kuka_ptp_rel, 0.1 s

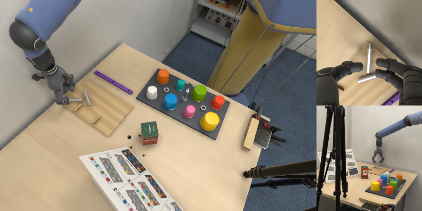R joints 54 87 -87 55 -60 17 -124, 400 -1078 65, 0 0 -100, -99 -12 0, 29, tips 0 -26 159, 15 25 160, -15 25 160. Torso joints 774. Base. Camera 831 -669 783, -49 4 -87, -4 100 7

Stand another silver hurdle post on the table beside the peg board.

PTP_REL {A1 -0.05, A2 -0.01, A3 -0.05, A4 0.10, A5 0.29, A6 -0.35, A7 -0.33}
GRIP(28.6)
